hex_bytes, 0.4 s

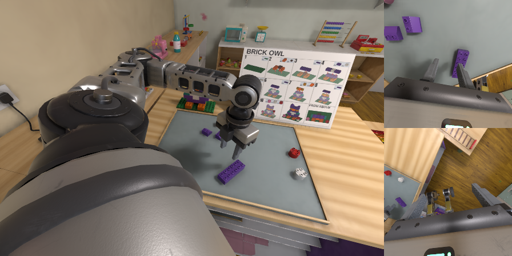R 505 116 -47, 0 100 0, 50 0 -87, 110. L 120 381 306, -1 100 1, 55 1 -83, 44. Base. Head 60 43. Camera 456, 0 68 73, 100 0 0

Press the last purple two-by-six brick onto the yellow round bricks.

80080080080080080000073D9BD8FA806811740996800800800800800
